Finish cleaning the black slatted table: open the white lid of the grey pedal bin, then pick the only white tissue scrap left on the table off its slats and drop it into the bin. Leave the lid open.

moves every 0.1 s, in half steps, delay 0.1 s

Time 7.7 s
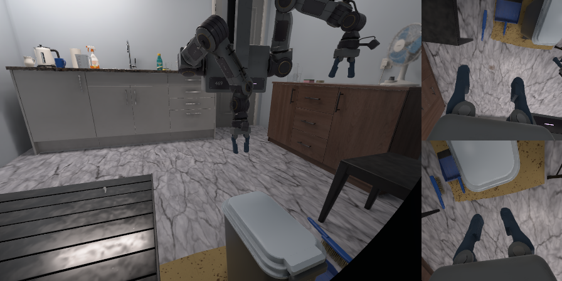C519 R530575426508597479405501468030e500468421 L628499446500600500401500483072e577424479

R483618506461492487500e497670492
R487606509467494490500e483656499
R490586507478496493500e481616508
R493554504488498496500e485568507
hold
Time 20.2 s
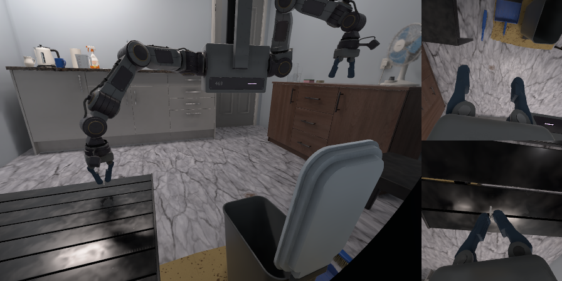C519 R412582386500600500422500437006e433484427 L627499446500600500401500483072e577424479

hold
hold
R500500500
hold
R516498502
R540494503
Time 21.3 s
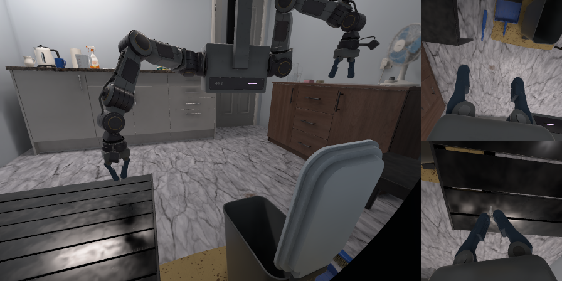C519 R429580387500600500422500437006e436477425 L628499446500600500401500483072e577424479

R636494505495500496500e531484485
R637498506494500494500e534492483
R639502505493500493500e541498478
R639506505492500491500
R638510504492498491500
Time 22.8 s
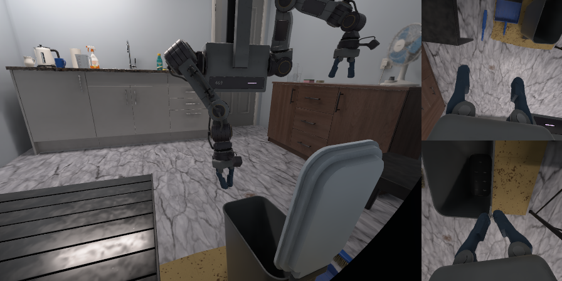C519 R517590389513598483422499437006e477488413 L627499446500600500401500483072e577423479

R606580503491500494500
R594590501491500494500
R573586503
R550574501
R529552500
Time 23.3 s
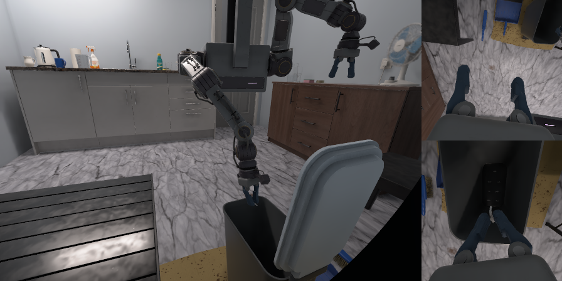C519 R539608390518596478422500437006e497508421 L628499446500600500401500483072e577424479

hold
hold
hold
hold
hold
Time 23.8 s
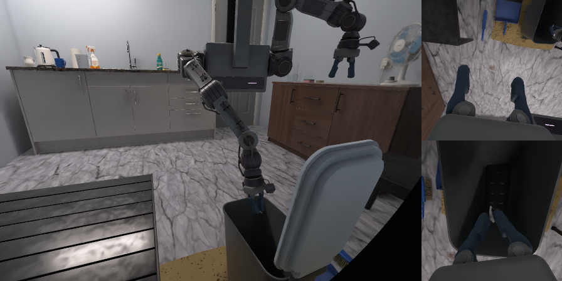C519 R543614390518596477422499437006e502516427 L628499446500600500401500483072e577423479

hold
R499500498500500500515
hold
hold
hold
hold
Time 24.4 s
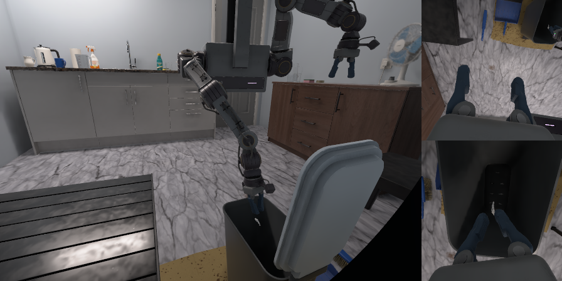C519 R543614390518596477422499437015e502516427 L628499446500600500401500483072e577423479

hold
R500498500500500500540
R500480500500500500540
R499456503500500500540
R499428506500500500539
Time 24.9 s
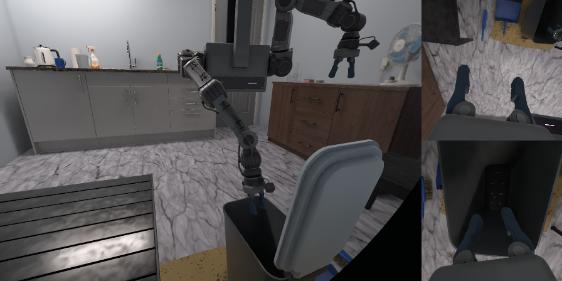C519 R543612390518596477422499437037e502515426 L628499446500600500401500483072e577423479

R495408510e465410449
R493396519e461404454
R490392525
R489398531
R487408535
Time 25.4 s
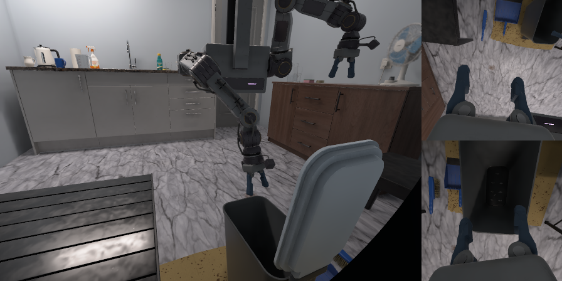C519 R542592393518595476422499437072e494497417 L628499446500600500401500483072e577424479

R488428534
R490448528
R494472516
hold
R499496503
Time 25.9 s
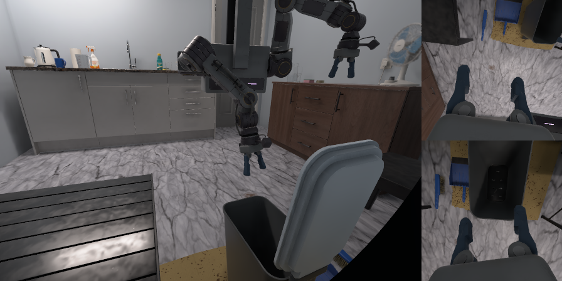C519 R539579399518595477422499437072e489483415 L628499446500600500401500483072e577424479

hold
hold
hold
hold
hold
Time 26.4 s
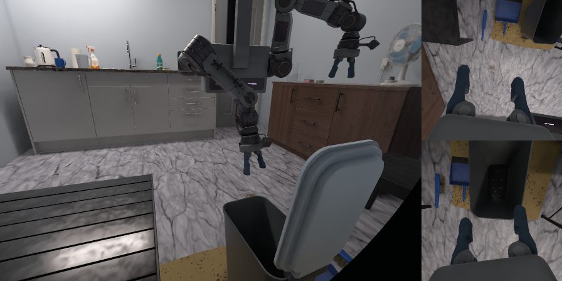C519 R539579399518596477422499437072e489483415 L628499446500600500401500483072e577424479

hold
hold
hold
hold
hold
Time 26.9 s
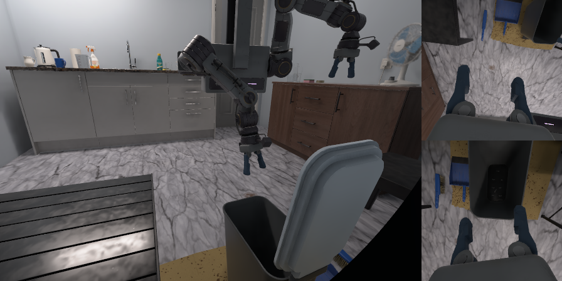C519 R539579399518596477422499437072e489483415 L628499446500600500401500483072e577424479

done
